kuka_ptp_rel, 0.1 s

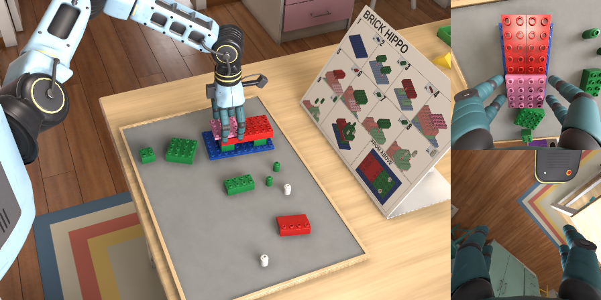R joints -14 132 28 98 132 -92 -66, 412 -322 347, 0 0 -100, 0 100 0, 112, tips 19 -66 131, 19 66 131, -19 66 131, -19 -66 131. L joints 37 112 -65 97 -74 63 -72, 278 595 71, 0 0 -100, 54 -84 0, 69, tips 19 42 131, 19 -43 131, -19 -43 131, -19 42 131. Torso joints 580. Base. Camera 584 -305 913, -23 68 -70, 94 33 0

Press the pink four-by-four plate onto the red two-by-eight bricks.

L: GRIP(69.1)
